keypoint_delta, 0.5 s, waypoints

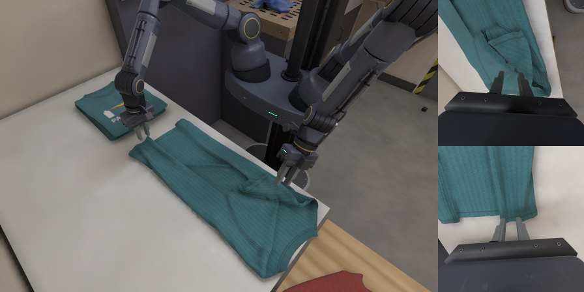R -281 687 662, -2 100 -2, -69 -3 -73, 22. L 203 669 444, -35 88 -33, 88 43 22, 30. Base. Camera 756, 0 75 66, 100 0 0

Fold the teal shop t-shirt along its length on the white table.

R552494549500502502488498489 L484488499525509514508521537 B500500500
